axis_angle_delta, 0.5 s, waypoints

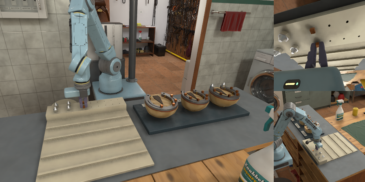R 403 -185 58, 0 0 -100, -1 100 0, 8. Base. Camera 1159 -196 486, -85 30 -44, 31 95 3

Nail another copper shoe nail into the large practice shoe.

position: 0.0 -0.1 1.9; gripper: 0.0
base: 0.0 0.0 0.0
